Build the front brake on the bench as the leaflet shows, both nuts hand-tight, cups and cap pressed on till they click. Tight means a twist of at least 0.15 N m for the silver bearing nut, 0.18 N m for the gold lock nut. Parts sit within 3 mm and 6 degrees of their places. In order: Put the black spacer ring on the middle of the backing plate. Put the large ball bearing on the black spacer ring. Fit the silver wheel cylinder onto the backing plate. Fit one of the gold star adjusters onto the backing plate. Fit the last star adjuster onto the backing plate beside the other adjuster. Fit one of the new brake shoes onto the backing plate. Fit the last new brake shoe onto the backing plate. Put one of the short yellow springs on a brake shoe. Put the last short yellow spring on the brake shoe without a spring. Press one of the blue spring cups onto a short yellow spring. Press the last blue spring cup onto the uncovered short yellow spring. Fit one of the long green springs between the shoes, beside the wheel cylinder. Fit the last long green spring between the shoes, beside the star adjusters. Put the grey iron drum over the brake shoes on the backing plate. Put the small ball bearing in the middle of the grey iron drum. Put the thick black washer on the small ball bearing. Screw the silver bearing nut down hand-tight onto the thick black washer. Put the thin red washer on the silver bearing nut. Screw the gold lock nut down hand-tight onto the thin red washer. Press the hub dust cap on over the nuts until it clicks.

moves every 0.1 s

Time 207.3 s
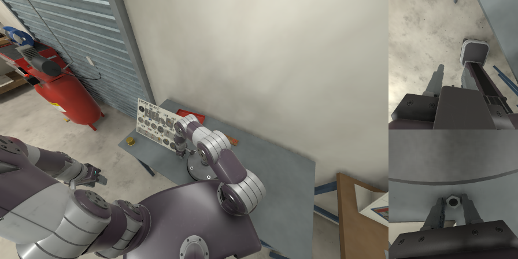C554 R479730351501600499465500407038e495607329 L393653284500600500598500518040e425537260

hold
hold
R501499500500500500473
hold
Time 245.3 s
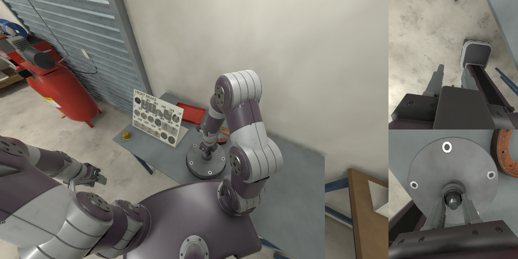C554 R519671329500600500564500577036e526547309 L393652284500600500598500518040e425538260

R501499500500454500500
R501499500500452500500
R500500499500452500500
R500500499500456500500
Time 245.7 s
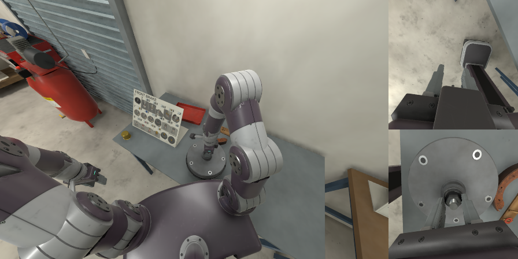C554 R519671329500600500501500600036e526546309 L393652284500600500598500518040e425538260

R501499499500472500500
R501499499500489500500
hold
R501500499500500500475
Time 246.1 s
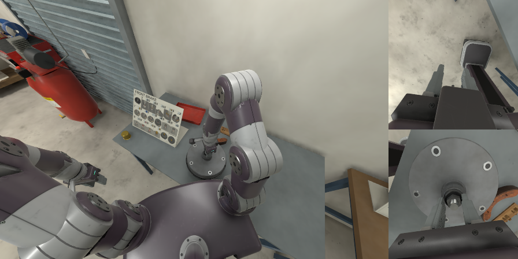C554 R519671329500600500475500597036e526546309 L393652284500600500598500518040e425538260

hold
hold
hold
R501499498499502500500
R501500498499508500500
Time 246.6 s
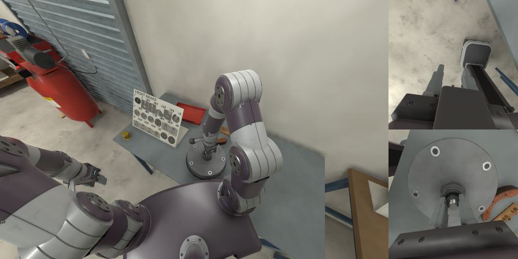C554 R519671329500600501475500597026e526546309 L393652284500600500598500518040e425538260

R501500498500514500500
R501500498500517500500
R501500498500517500500
R501500498499513501500
